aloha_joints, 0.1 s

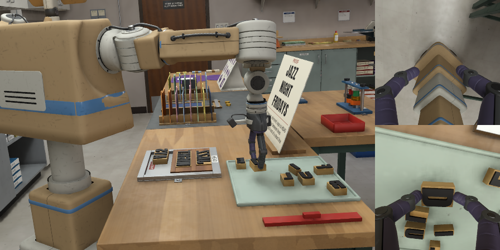R joints 105 81 -116 110 -77 -2 80, 283 -492 67, 1 0 -100, 78 63 1, 45, tips 0 -31 146, 0 31 146. L joints 116 46 -122 131 -69 4 -53, 299 298 118, 0 1 -100, 71 -70 0, 56, tips 0 37 146, 0 -36 147. Torso joints 501. Base. Camera -759 -905 467, 82 51 -25, 51 -86 -6
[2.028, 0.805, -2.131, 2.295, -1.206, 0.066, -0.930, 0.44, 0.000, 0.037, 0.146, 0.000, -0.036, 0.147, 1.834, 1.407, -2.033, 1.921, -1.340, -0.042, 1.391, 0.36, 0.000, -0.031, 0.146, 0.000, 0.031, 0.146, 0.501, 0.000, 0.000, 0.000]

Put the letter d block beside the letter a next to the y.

[2.031, 0.807, -2.128, 2.298, -1.209, 0.068, -0.929, 0.44, 0.000, 0.036, 0.146, 0.000, -0.036, 0.147, 1.859, 1.260, -2.076, 1.999, -1.303, -0.031, 1.378, 0.25, 0.000, -0.019, 0.144, 0.000, 0.014, 0.142, 0.500, 0.000, 0.000, -0.001]
